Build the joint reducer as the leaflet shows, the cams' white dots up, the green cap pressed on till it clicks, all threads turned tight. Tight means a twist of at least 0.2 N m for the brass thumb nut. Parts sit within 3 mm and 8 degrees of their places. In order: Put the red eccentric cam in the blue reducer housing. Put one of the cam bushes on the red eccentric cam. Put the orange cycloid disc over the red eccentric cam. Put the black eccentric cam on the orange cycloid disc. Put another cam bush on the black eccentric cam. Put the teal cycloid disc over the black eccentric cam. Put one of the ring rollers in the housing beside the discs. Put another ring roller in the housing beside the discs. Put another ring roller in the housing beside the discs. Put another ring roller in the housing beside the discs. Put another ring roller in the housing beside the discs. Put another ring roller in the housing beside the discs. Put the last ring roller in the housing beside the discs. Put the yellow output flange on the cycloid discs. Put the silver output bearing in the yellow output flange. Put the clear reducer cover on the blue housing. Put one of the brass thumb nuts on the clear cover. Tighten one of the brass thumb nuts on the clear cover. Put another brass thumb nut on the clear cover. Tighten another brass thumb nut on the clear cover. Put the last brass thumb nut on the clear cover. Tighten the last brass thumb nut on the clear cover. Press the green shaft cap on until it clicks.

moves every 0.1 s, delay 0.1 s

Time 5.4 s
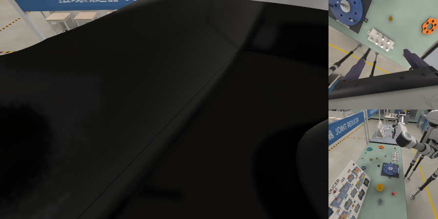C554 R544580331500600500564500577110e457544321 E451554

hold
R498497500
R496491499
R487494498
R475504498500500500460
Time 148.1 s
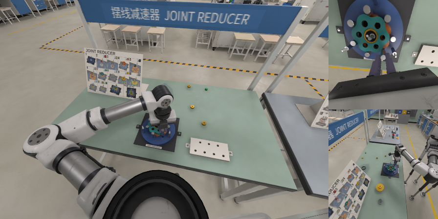C548 R499639333500600500599500516014e419587291 E491549

R500506500
R500506500
R500505501
R500505501
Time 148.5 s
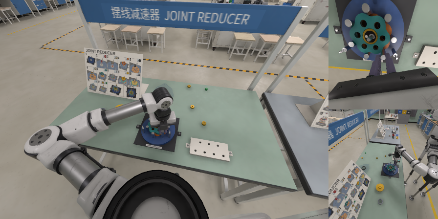C548 R499641333500600500599500516014e419588290 E491549

R500505500
R500505499
R500505500
R500506500
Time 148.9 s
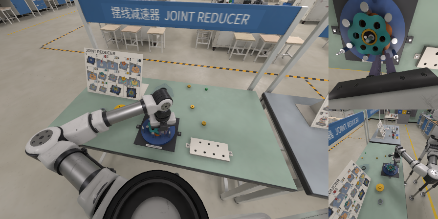C548 R499644333500600500599500516014e419589290 E491549

R500505500
R500503500
hold
hold
R500501500500500500510
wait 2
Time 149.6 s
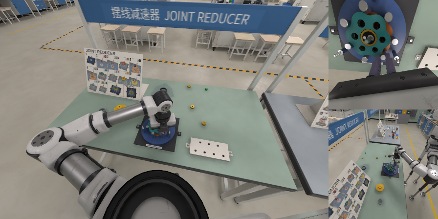C548 R499645333500600500599500516014e419590290 E491549

hold
hold
hold
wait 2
R500488500e499497500
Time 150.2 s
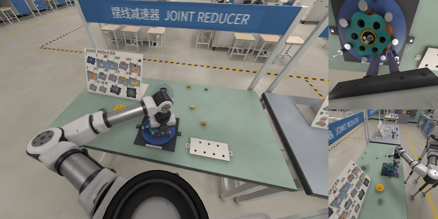C548 R499645333500600500599500516024e419590290 E491549

R499476500e501492502
R497474502500499501500
R493480505500498500524
R482486512499495500500
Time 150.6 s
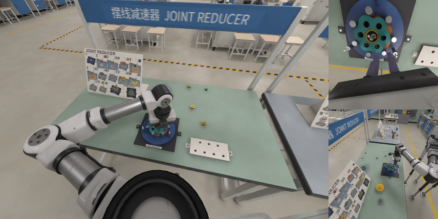C548 R498637334500600500599500517024e419587291 E491549

R470491519500491500500
R461495525500488500500
R457499528500487500500
R455503529500487500500
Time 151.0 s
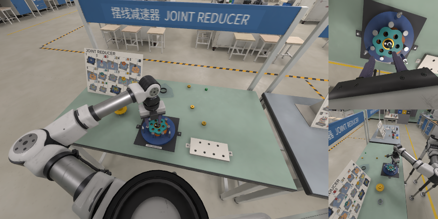C548 R485633342500600500595500530048e416584285 E491549

R455507529500487500500
R456509528500487500500e498505494
R456509528501487500500e499506496
R456509529501487501500e500505499
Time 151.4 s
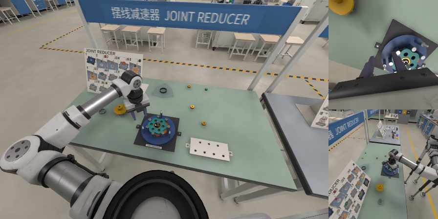C548 R463637356501600499587500549048e414586280 E491549

R456508529501487501500
R457509529500487500500
R458509527500487500500
R468511521501490501500
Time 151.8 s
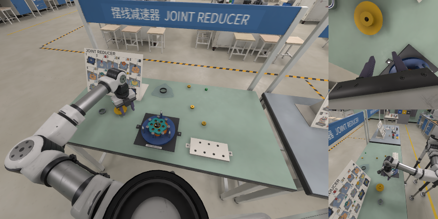C548 R447640366501600499577500563048e415587282 E491549

R480511514501494501500
R491507507
hold
hold
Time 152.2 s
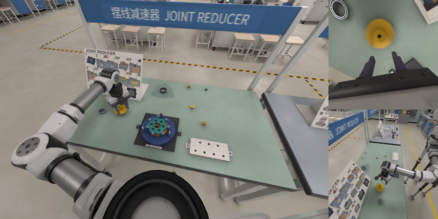C548 R439644371500600499572500569048e416588284 E491549

hold
hold
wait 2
R488502514
R477504526
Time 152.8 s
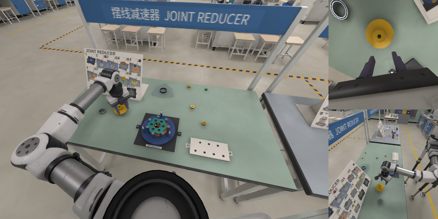C548 R439644371500600500572500569048e417587285 E491549

R480506523
R489507513
R494507507
R495508506
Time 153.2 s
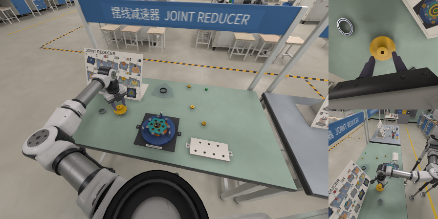C548 R432647379500600499572500569048e419588291 E491549

R497509504
R499508502
R500505500
R500502500
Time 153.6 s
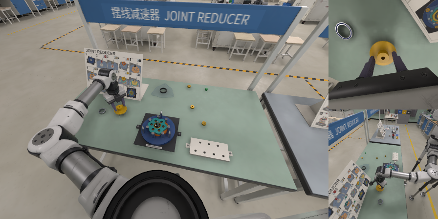C548 R431650381500600500572500569048e420589292 E491549

hold
R499500500500499500460
R500500500500499500460
R500500500500500500460
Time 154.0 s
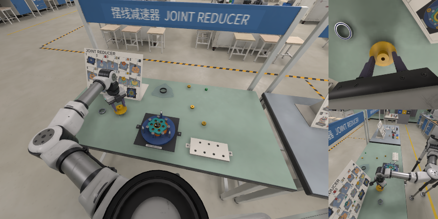C548 R431650381500600500572500570048e420589292 E491549

hold
R500500500500500500460
R500500500500500500467
hold
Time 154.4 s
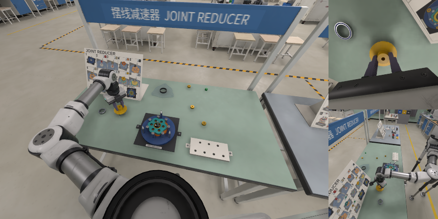C548 R431650381500600500572500569030e420589292 E491549

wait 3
R503492498500501500500
R509484495500503500500
R521480488500506500500
R533481481500509500500
R541481476500512500500e494497489
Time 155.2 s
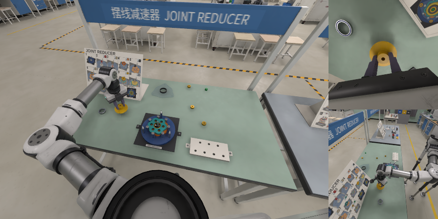C548 R437644377500600500576500565030e418586289 E491549

R543480474499513500500
R545481474499513499500
R546480474499514499500
R546480474500514500500
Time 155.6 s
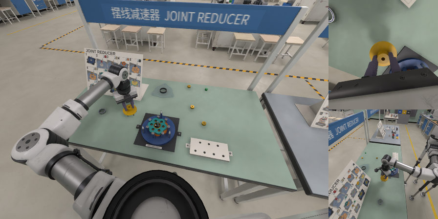C548 R453637368500600500586500552030e417585286 E491549

R546480473500514500500
R546480474499513499500
R546482474499513499500
R546487474499513500500
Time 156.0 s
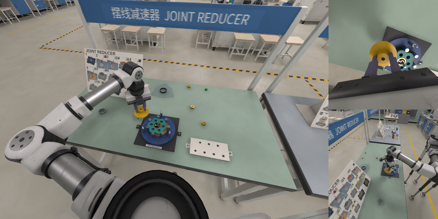C548 R474627356500600500595500532030e417580288 E491549

R543493476500513500500
R533500481500510500500e506486510
R522507488499507499500e504486506
R512515493e502498503
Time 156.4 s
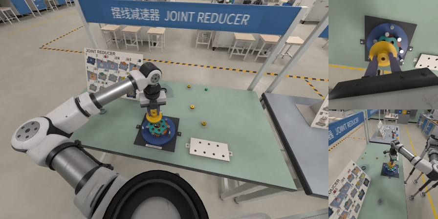C548 R490626347499600500599501516030e420575292 E491549

R505521497e500512501
R501515500e499510500
Re499502499
hold
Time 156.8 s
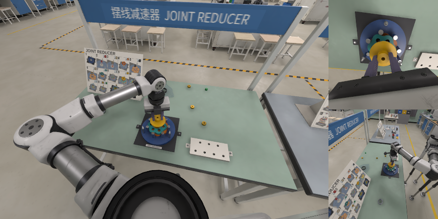C548 R492633346500600499599500514030e420579292 E491549

hold
hold
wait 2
R500501500
R500502500501501500500
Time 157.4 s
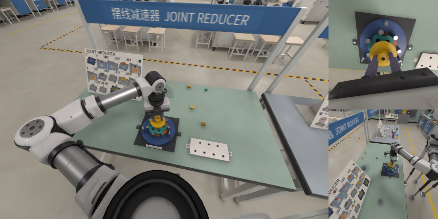C548 R492633346500600499599500514030e420579292 E491549

R500504501
R499505501
R500505500
R500505500
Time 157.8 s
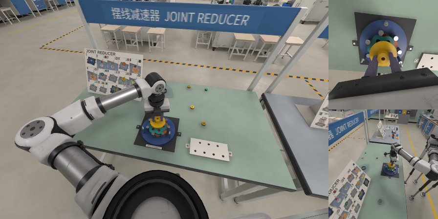C548 R492634346500600500599500513030e420579292 E491549

R500505500
R500505500
R500505500
R500505500
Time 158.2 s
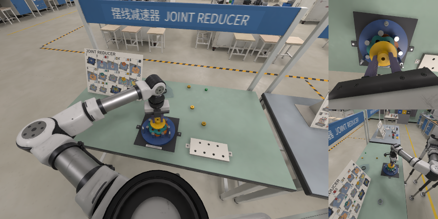C548 R492637346501600500599499513030e420581292 E491549

R500505500
R500505500
R500505500
R500505500
